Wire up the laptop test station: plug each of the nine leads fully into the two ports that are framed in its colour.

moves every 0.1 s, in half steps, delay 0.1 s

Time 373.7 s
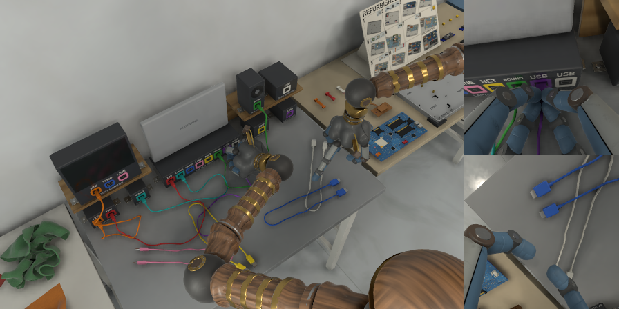C553 R578769451500600500431500573029t500476663i646500658m500524662r354500658e680679464 L486785468449557564544453577006t500513679i513500680m500487679r487500679e474725333

hold
hold
Lt500497499i496500499m493513492r513494492
Lt500494500i494500500m498505498r504498498
Li493500499m499502499r502499499
L500498500500500500500t500502499i502500499m499500499r500499499
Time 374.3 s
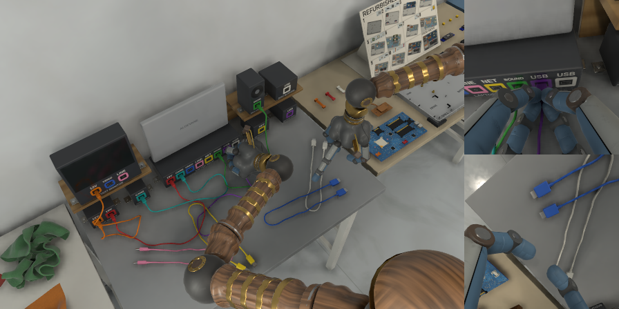C553 R578769451500600500431500573029t500476663i646500658m500524662r354500658e680679464 L486784468449556565544453576005t500511680i512500681m500487680r486501680e474725332

L498500499498500499500t500510499i508501498m499494498r495498499
L497500501496500498500t500515499i513501498m499487497r488498498
L499498502497500497500i512500499m499485497r486498498
L500496500497500497500m500491500r491500499
L498496499496500498500m501497502r497501501
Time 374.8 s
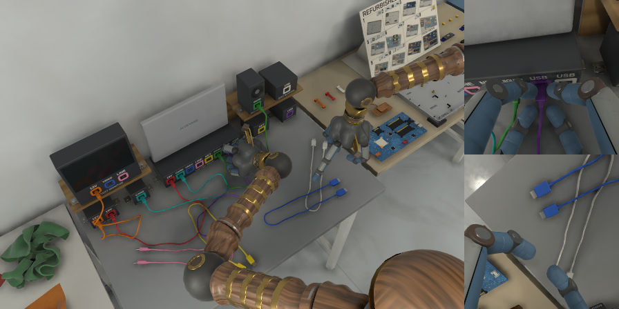C553 R578769451500600500431500573029t500476663i646500658m500524662r354500658e680679464 L486785469450559563543454577031t500525679i523500678m499474677r474499677e474724333

L498496499496500498500m501501502
L499494497496500498500r502500501
R497496497 L500492496t500500499m500502500
R484492491 L503486493m500502500r501500500
R466486483 L506480487501500498500
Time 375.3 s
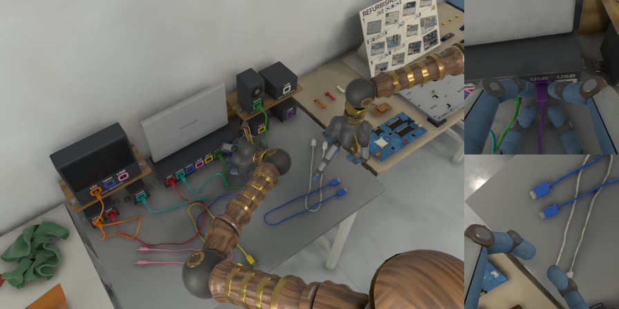C553 R578768451500600500431500573029t500476663i646500658m500524662r354500658e679679464 L486783469450561561543455579033t500526679i525500679m500474679r474500679e473723334

R442484474e436500511 L503474475502500496500
R420486464e414500512 L495472463504502495500
R405490457e394504507 L475470447509508489500e467504422
R396492453e385508501 L456468436516510483500t500498500i498500500m500503500r502500500e449486394
R392492452e383510496 L440468425520510480500i497500499m500503499r503500499e429440385
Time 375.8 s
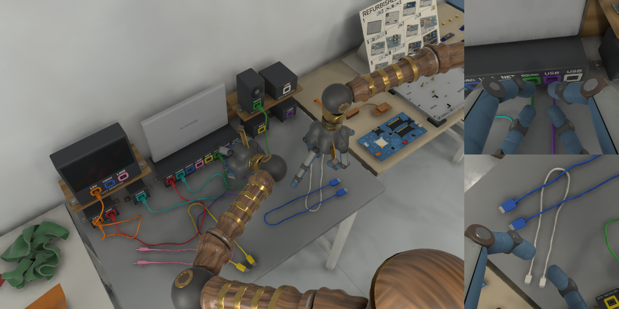C553 R558766442500600500432500573029t500476663i646500658m500524662r354500658e660679466 L483776459456561566542448575032t500526678i525500679m500475679r474500679e468722323

R394496452e385510488 L430470418521510479500t500493497i489500495m500511495r511500495e425412379
R394498452e387510482 L421474416520510476500t500499500i500500501m500501500r501500500e448432367
R396500453e388510476 L419478417519510478500t500495498i493500497m500508497r507500497
R397504456e393512469 L416478418519508478500t500502502i503500503m500496503r496500503
R397504456e394510463 L413480419519508478500t500498499i496500498m500504498r504500498
